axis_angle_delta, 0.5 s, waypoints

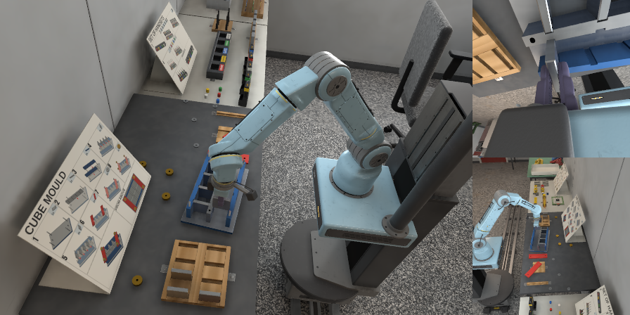R 530 237 100, 0 1 -100, -12 -99 -1, 9. Base. Camera 511 857 928, -1 -70 -71, -99 -8 10

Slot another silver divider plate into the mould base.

position: 0.0 0.0 -1.8; rotation: 0.82 -0.12 0.56 0.1; gripper: 0.0
base: 0.0 0.0 0.0
